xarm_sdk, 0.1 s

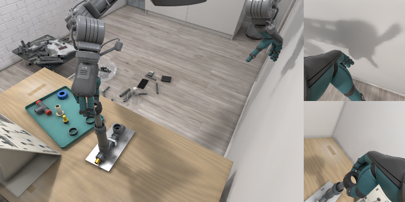R 605 -526 282, 1 0 -100, 91 -42 1, 39, tips 14 18 124, 24 72 125, 6 72 125, -10 43 56. L 557 128 317, -2 -6 -100, -8 -100 6, 96, tips 15 12 123, 21 -106 124, 4 -106 125, -13 -107 122. Base. Camera 1078 -514 766, -66 25 -71, 31 95 5
right.set_servo_cartesian([604.8, -526.0, 281.8, 179.5, 0.0, 65.1])
right.set_gripper_position(347)
right.move_thumb(14.4, 17.9, 124.2)
right.move_index(24.0, 72.0, 125.2)
right.move_middle(6.0, 72.2, 125.2)
right.move_ring(-10.0, 43.2, 55.8)
left.set_servo_cartesian([557.4, 128.3, 316.9, 176.6, 1.2, -4.5])
left.set_gripper_position(850)
left.move_thumb(15.0, 12.0, 123.1)
left.move_index(21.1, -105.7, 124.2)
left.move_middle(4.0, -106.2, 125.3)
left.move_ring(-12.6, -106.9, 121.5)
base.move(0.0, 0.0, 0.0)

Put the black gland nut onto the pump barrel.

right.set_servo_cartesian([608.4, -520.6, 277.8, 179.1, -0.3, 64.5])
right.set_gripper_position(216)
right.move_thumb(16.9, 40.6, 119.2)
right.move_index(22.4, 60.2, 122.4)
right.move_middle(5.9, 61.3, 122.0)
right.move_ring(-10.0, 43.3, 55.8)
left.set_servo_cartesian([556.4, 128.3, 316.6, 176.6, 1.2, -4.6])
base.move(0.0, 0.1, 0.0)
